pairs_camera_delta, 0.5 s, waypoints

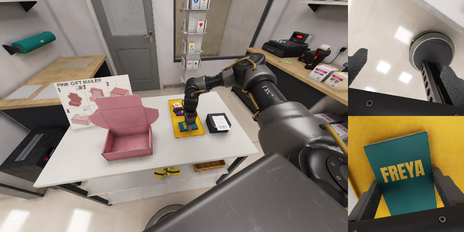R 92 62 774, 0 70 71, -20 -70 69, 73. L -514 133 190, 0 70 72, 90 -31 30, 110. Base. Head -26 46. Camera 616, 0 -70 -72

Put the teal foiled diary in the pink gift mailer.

R: position x=-25 y=-17 z=-67 rotation rx=+0.1 ry=+0.2 rz=+0.5 grip=-10 | L: position x=+0 y=+0 z=+0 | base forward=+0 left=+0 turn_left=+0.0
